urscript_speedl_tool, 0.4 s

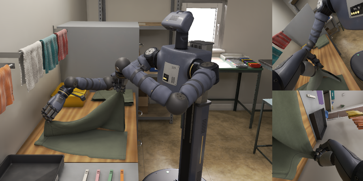R -454 611 1281, -62 79 -3, 7 1 -100, 0, tips 23 47 122, 22 62 127, 4 53 124, -12 51 122, -28 53 110. L -65 469 1334, -3 98 17, 15 18 -97, 0, tips 9 -50 120, 21 -52 124, 4 -61 127, -13 -52 122, -27 -53 109. Base. Camera 731, 0 33 94, 100 -1 0

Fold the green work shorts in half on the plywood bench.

speedl(in_tool([0.000, 0.002, -0.001, -0.01, 0.00, 0.01]), a=5) # right
rq_move(255) # right
set_thumb([0.000, 0.000, 0.000]) # right
set_index([0.000, 0.000, 0.000]) # right
set_middle([0.000, 0.000, 0.000]) # right
set_ring([0.000, 0.000, 0.000]) # right
set_little([0.000, 0.000, 0.000]) # right
speedl(in_tool([0.000, 0.000, 0.000, 0.00, 0.00, 0.00]), a=5) # left
rq_move(255) # left
set_thumb([0.000, 0.000, 0.000]) # left
set_index([0.000, 0.000, 0.000]) # left
set_middle([0.000, 0.000, 0.000]) # left
set_ring([0.000, 0.000, 0.000]) # left
set_little([0.000, 0.000, 0.000]) # left
set_base([0.000, 0.000, -0.006])
